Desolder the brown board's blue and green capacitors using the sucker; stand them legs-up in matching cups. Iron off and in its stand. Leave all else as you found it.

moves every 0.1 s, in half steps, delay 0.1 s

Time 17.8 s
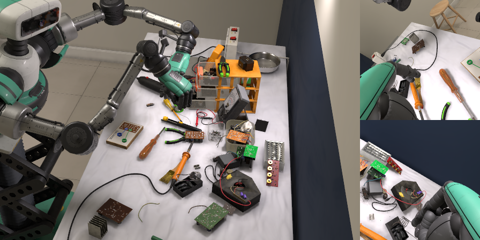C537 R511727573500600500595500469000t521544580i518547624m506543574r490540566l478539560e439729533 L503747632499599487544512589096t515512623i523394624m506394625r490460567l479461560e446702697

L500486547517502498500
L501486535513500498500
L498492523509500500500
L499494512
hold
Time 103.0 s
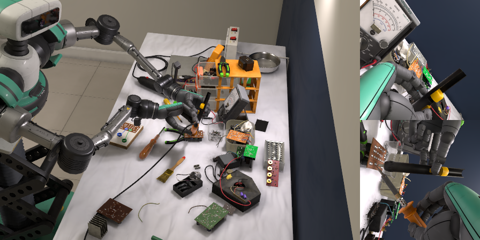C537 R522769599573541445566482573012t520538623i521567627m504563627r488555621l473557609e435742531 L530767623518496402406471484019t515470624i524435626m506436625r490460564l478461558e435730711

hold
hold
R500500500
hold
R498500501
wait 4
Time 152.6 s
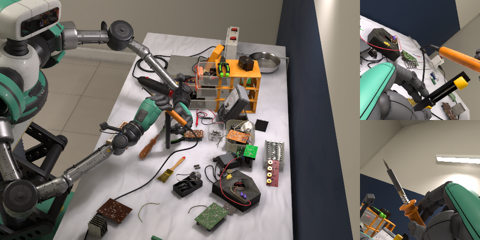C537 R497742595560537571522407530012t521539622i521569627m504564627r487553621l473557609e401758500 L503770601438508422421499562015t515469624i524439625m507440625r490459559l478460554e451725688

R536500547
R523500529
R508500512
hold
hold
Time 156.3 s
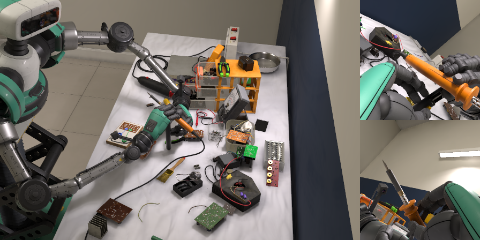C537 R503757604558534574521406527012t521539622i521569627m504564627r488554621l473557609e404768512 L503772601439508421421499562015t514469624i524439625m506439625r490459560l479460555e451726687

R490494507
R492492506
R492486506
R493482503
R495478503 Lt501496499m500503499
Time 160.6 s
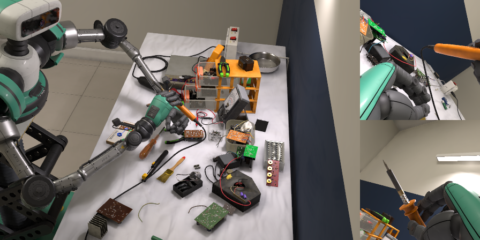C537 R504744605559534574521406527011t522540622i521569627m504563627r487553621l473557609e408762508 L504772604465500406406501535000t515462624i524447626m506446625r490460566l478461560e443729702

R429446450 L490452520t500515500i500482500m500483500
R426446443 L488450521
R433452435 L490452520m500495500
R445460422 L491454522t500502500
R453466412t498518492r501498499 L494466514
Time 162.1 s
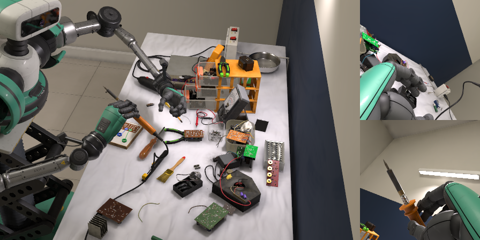C537 R472721554559534573521406527011t522539622i521569627m504563627r488553620l473557609e365727478 L501757610465500406406501535036t515478624i524428626m506428625r490460566l478461560e437721710

hold
hold
hold
R500498500
L501500497502498499500
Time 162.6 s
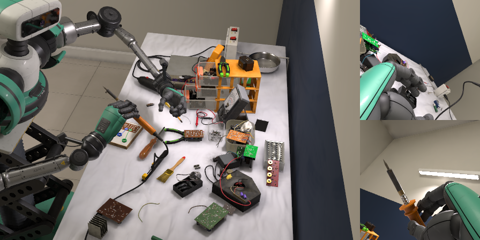C537 R472721554559534573521406527011t522539622i521569627m504563627r488553620l473557609e365727478 L501757610465500406406501535036t515478624i524428626m506428625r490460566l478461560e437721710

L504502489505498497500
L509506478510496493500
L512510465514492489500
L514516455520490486500
L517518447523488484500
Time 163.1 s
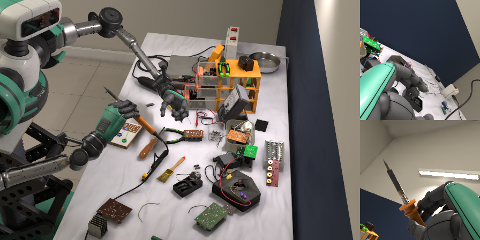C537 R473721554559534573521406527011t522539622i521569627m504563627r488553620l473557609e365727478 L503760605469510405405504531036t515478624i524428626m506428625r490460566l478461560e439722709

Rr500499500 L519522442529488482500
L518524436534488479500
L515524435540488476500
L509524436544488477500
L504524440547488477500
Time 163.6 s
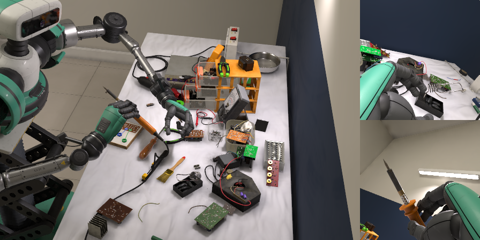C537 R473721554559534573521406527011t522539622i521569627m504563627r488553621l473557609e365727478 L508767589483543411404513525036t515478624i524428626m506428625r490460566l478461560e444723702

L498522445550492478500e519518462
L493520452550494480500e518520460
L484518461552498484500e518520460
L479514470553500486500e517522461
L473508480552502488500e514520460
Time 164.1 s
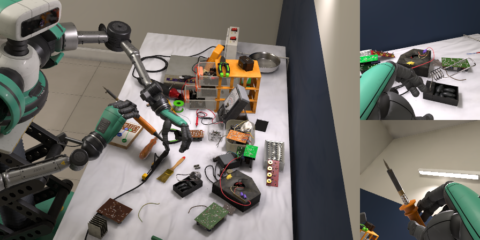C537 R473721554559534573521406527011t522539622i521569627m504563627r488553621l473557609e365727478 L506775577498582443406518530036t515478624i524428626m506428625r490460566l478461560e450729690

L468504489550504489500e512516461
L464500495548506493500e510516462
L465498501545508496500e509516464
L465494506539508499500e507514468
L468494507535508499500e505512473
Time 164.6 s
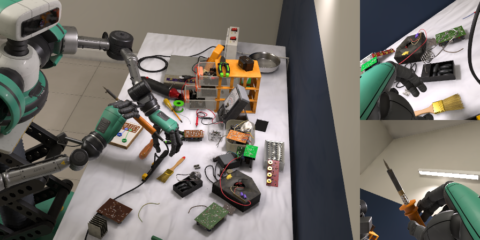C537 R473721554559534573521406527011t522539622i521569627m504563627r488553621l473557609e365727478 L497775578501598481409509541036t515478624i524428626m506428625r490460566l478461560e453733681

L470492508529508500500e504510476
L476494509522506500500e504508480
L484494508516504501500e502504486
L491496504510502502500e502502490
hold
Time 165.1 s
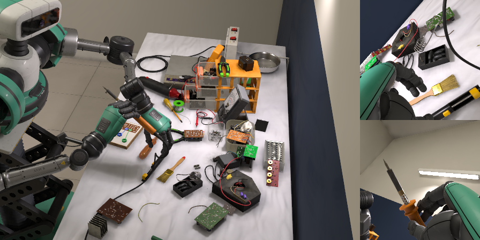C537 R473721554559534573521406527011t522539622i521569627m504563627r488553621l473557609e365727478 L492774581500600499412501547036t515478624i524428626m506428625r490460566l478461560e453735677

hold
L500498500
hold
L499502498t500499500i500501500m500501500
L496524497
L495548494502498499500
L494560492502496499500
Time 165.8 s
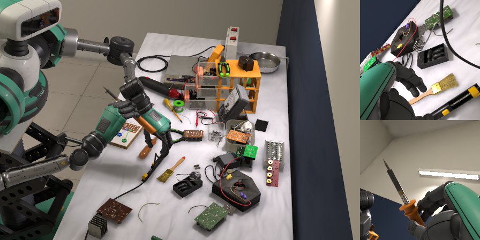C537 R472721554559534573521406527011t522539622i521569627m504563627r488553621l473557609e365727478 L491777580500600500412500547034t515478624i524428626m506428625r490460566l478461560e453737675

L496558491499496498500
L495552494
L496542497500498500500
L500524500
L501510502
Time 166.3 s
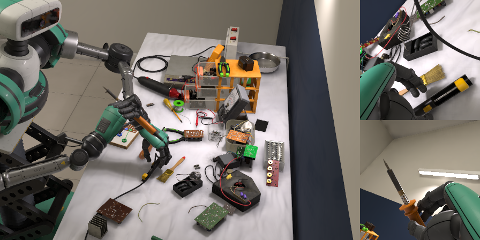C537 R473721554559534573521406527011t522539622i521569627m504563627r488553621l473557609e365727478 L490790579500600500410500544034t515478624i524429626m506429625r490460566l478461560e451742674

hold
hold
hold
L500502500
L500508500
L500512500
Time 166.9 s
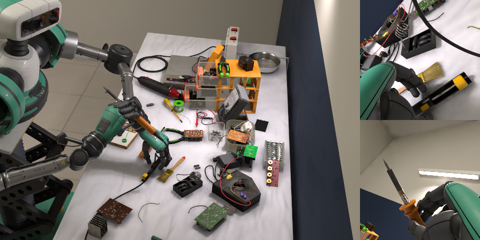C537 R472721554559534573521406527011t522539622i521569627m504563627r488553621l473557609e365727478 L490791579500600500410500544034t515478624i524429626m506429625r490460566l478461560e451743674

L500512500
L498510501
L498500501
hold
hold
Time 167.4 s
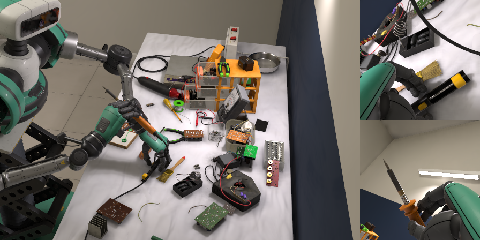C537 R472721554559534573521406527011t522539622i521569627m504563627r488553621l473557609e365727478 L490793579500600500410500544033t515477624i524429626m506429625r490460566l478461560e451744674

hold
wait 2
L500498500t500496500i500506500m500504500
Lt500495500i500507500m500505500
Li500507500m500505500
Lt500496500i500507499m500505500
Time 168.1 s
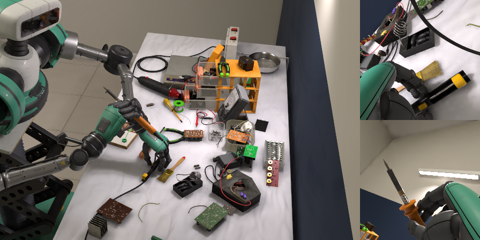C537 R473721554559534573521406527011t522539622i521569627m504563627r488553621l473557609e365727478 L490793579500600500410500544027t515474624i524433626m506432625r490460566l478461560e451744674

Lt500496500i500507499m500505500
Lt500496500i500506500m500505500
L500498500t500501500i500501500m500505500
Lt500501500i500499500m500505500
Lt501497499i499503499m500501499
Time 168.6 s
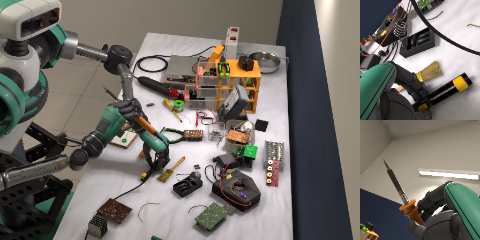C537 R472721554559534573521406527011t522539622i521569627m504563627r488553621l473557609e365727478 L490793579500600500410500544017t515471625i524440626m506439626r490460566l478461560e451744674

Lt501490498i499505499m500501499r500500499l500500499
Lt501486497i499507498m500503498r500500497l501500497
Lt501488497
Li499507498r500500497l501499497
Lm499505498r500500497l501500497
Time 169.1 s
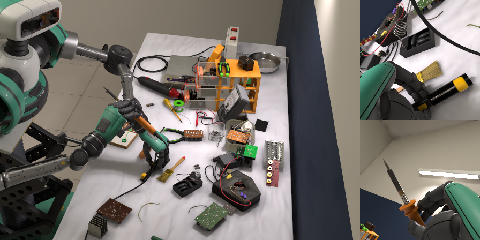C537 R473721554559534573521406527011t522539622i521569627m504563627r488553621l473557609e365727478 L490793579500600500410500544014t515469624i524441626m507439625r490460564l479461557e451744674

Ll500500498
Lr500500497l500500498
hold
Lr500499497l500499498
L498494501
L498464501
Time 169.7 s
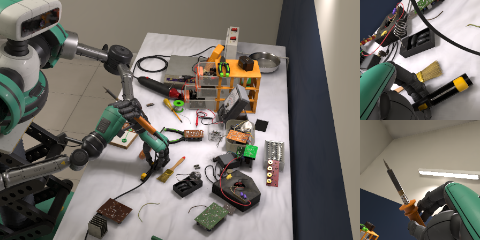C537 R473721554559534573521406527011t522539622i521569627m504563627r488553621l473557609e365727478 L490793579500600500410500544014t515470624i524441626m506440625r490460559l479460553e451744674

L500432500r499499498l500499498
L500416500
L497422499
L499450498m500504498r500498499e508474498
L500480500
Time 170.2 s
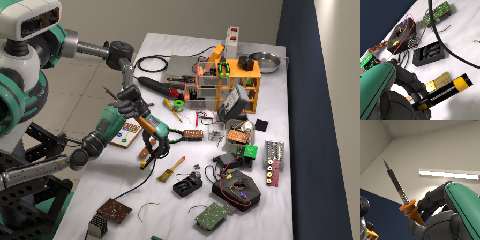C537 R472721554559534573521406527011t522539622i521569627m504563627r488553621l473557609e365727478 L490777579500600500410500544014t515470624i524441626m506440625r490458556l478459551e453739674

hold
hold
hold
L516476532496498500500
L530456563491496500500
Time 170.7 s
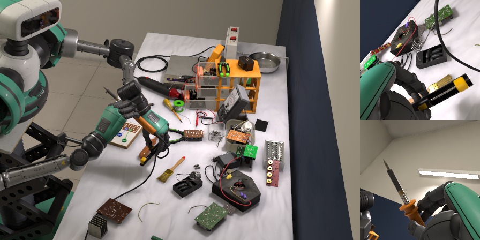C537 R473721554559534573521406527011t522539622i521569627m504563627r488553621l473557609e365727478 L490775579500600500410500544014t515469624i524441626m506439625r490457556l478459551e453737674

L532456567481494502500
L521472548471490505500
L512486530467488505500
L508494521464486504500
L505496515464486504500
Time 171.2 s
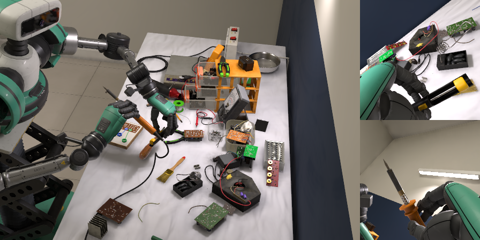C537 R473721554559534573521406527011t522539622i521569627m504563627r488553621l473557609e365727478 L496767591498598478407506536014t515469624i524441626m506439625r490457556l478459551e448737689

L505498515464486504500e472516543
L505498515465486506500
L502500514465488506500
L502498514464488504500
L502500514464486504500
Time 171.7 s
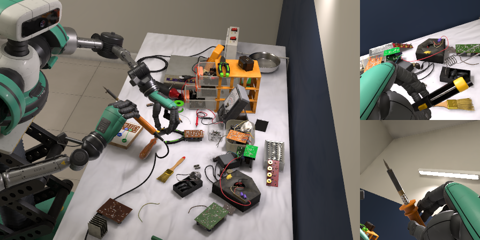C537 R473721554559534573521406527011t522539622i521569627m504563627r488553621l473557609e365727478 L498766593499586448403511521014t515469624i524441626m506439625r490457556l478459551e440742700

L502500514464486504500
L502500514464488504500
L504500513464488504500
L503502512464486504500
L502502513467486505500
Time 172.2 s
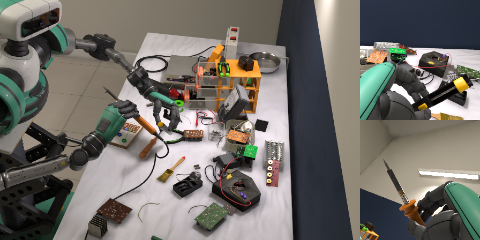C537 R473721554559534573521406527011t522539622i521569627m504563627r488553621l473557609e365727478 L499765596504565424401512505014t514469624i524441626m506439625r490457556l478459551e431748707

R501500502t499518492r499500500 L502502513467488505500e467526509
R509506518 L502502508470490503500e471526505
R516512539 L501502506477490502500e475526499
R522514551 L501502506479492503500
R527516560r500501501 L501500506477492502500
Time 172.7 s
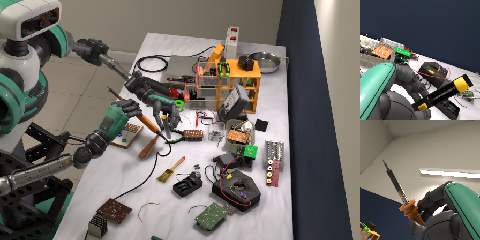C537 R475723559559534574521406527011t522540622i521569627m504563627r487553621l473557609e368732479 L500765598511543410401508491014t514469624i524441626m506439625r490457556l478459551e423755709

R533520573 L502502508470490503500t502490498i498508498
R540528583 L502502508466486503500
R543534584 L503504510464486504500
R546544578 L503506510464486504500
R549552570 L502510508464486504500
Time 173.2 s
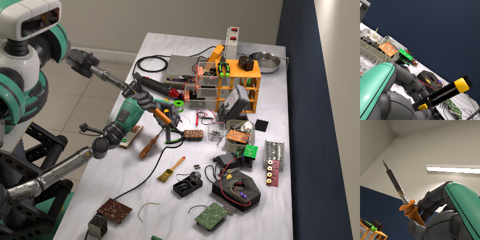C537 R485730579558534574521406527011t522540622i521569627m504564627r487554622l473557609e385748486 L501764600520517403402501480014t514470625i523441626m506440625r490457556l478459551e413768704

R549552565500500500500 L501524506471488505500
R549544561 L499542503484494503500
R547532555 L498542501494498501500
R542520551 L498522501
R539508548
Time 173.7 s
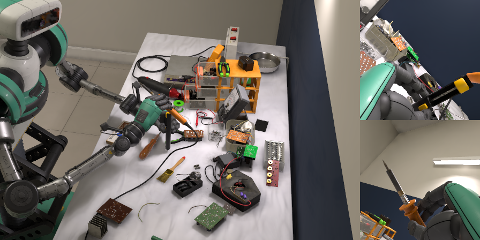C537 R497741596558534574521406527011t522540622i521569627m504563627r487554622l473557609e400759499 L502771601526501404404494474014t514470625i523441626m506440625r490457556l478459551e401779694

R538504546
R530502534
hold
R502498504
R497498499500500500500
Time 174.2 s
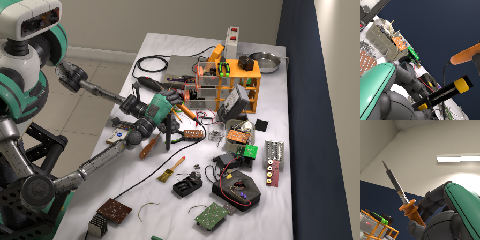C537 R504742604558534574521406527011t522540622i521569627m504563627r487554622l473557609e409760508 L502771601526501404404494474014t514470625i523441626m506440625r490457556l478459551e401779694

hold
L500500500
R500498500 Li499508497m500503499
Lt502491497i499507497l500499500
Lt501493498i500505498m500501500
L500502500t501494499r500501501l500500501
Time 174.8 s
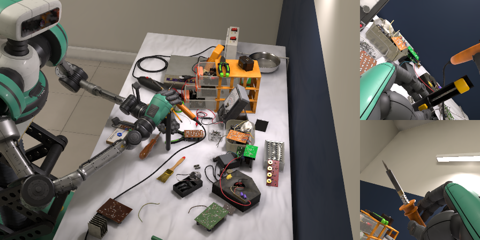C537 R504742604558534574521406527011t522540622i521569627m504563627r487554622l473557609e409760508 L502771601526501404404494474014t514470625i523442626m506440625r490457556l478458551e401779694

L500504500t501495499i500504499m500501500r500501502l501501502
Lt502496499i499503499r500501503l501501503
L500498500r500501503l501501503
L500498500t501496499r500501503
Ll500501502
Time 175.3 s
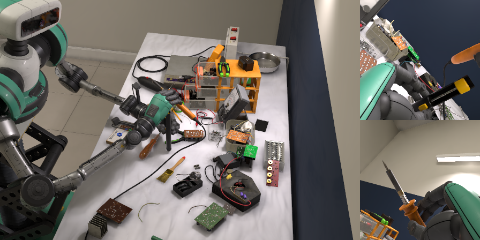C537 R504742604558534574521406527011t522540622i521569627m504563627r487554622l473557609e409760508 L502772601526501404404494474015t515471624i524441626m507439626r490458559l479459554e401779694

Lr500501502
hold
hold
R498516501
R496534502 Li500503499m500501499l501500501
R498544501t498518492r501499499 Lt501497499r500500501
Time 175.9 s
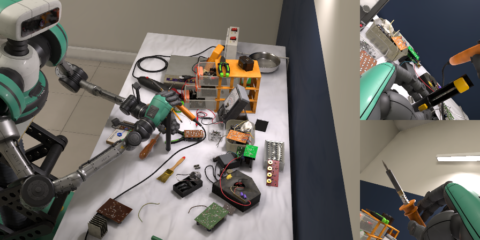C537 R504745604558534574521406527011t522540622i521569627m504563627r487554622l473557609e409761508 L502771601526501404404494474015t515471624i524441626m506439626r490459562l478460556e401779694

R499542498
R499544498
R500548500t498518492r501497499
R501550502 Lr500500501
R503550501 Li499502499l500500501
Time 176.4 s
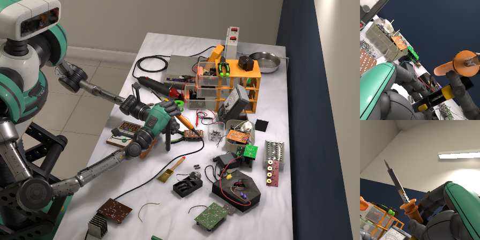C537 R503755604558534574520406527011t522541622i521570627m504564627r488554621l473557609e406766511 L502771601526501404404494474016t515471624i524441626m507439625r490459563l479460557e401779694

R502548499i500480495r500498499
R504542498
R504532498
Rt495509496i499476493m501488495 Lt501497500
hold
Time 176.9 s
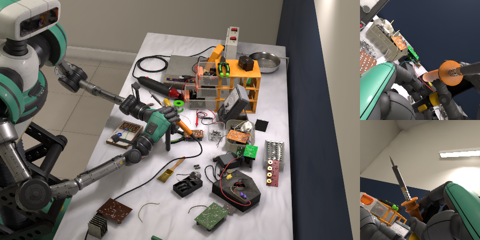C537 R503760604558534574520406527010t523545621i521573628m504566628r488554621l473557609e405768513 L501771601526501404404494474016t514471624i524441625m507439625r490459563l479460557e401779694

L503500501
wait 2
Lt501498500i500501500m500501500
Lt500500499i501500500m500501500
Lt500501500i500499500m500499500
Lt500502500i500498500m500498500
Lt500502500i499497500m500497500
Lt500504500i500494500m500495500
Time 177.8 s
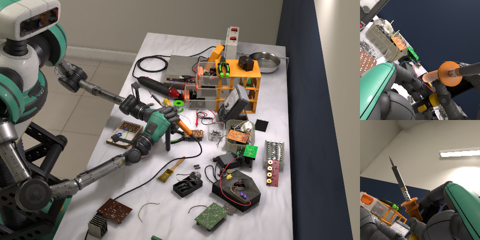C537 R503760604558534574521406527010t523544621i521572628m504566628r488554621l473557609e405768513 L501771601526501404404494474019t514473625i524440626m507438625r490459563l479460557e401779694

Lt501508500i500489500m500490500r500500501l500500501
Lt501506500i500490500m500491500r500500502
Rt497517493i499486496m500495498r500501500 Lt501503500l500500501
Ll500500501
Rt498520492m500497498r500500501
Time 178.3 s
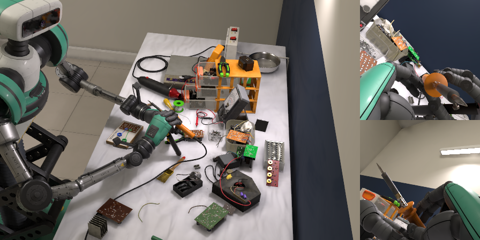C537 R504763604558534574521406527012t521536624i521565626m504561626r488553621l473557609e404769514 L502771601526501404404494474037t515480624i524428626m507427625r490459565l478460558e401779694

hold
Rt499520492r500499500 Ll501501501
hold
Rt499520492m500496499r500501500 L499500498499508498500r500500501
L502500499500522496500
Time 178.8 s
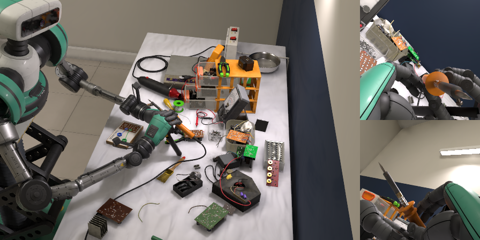C537 R504763604558534574521406527012t521537623i520566627m504562626r488553621l473557609e404769514 L502771601526501404404494474038t515480625i524427626m507427625r490459565l479461560e401779694

Rr500499500 L505498502502532495500
Rt500520492 L507500505503536496500
L507500505505538496500
L508500507504538494500
Rm500496499r500500499 L508498507504536494500
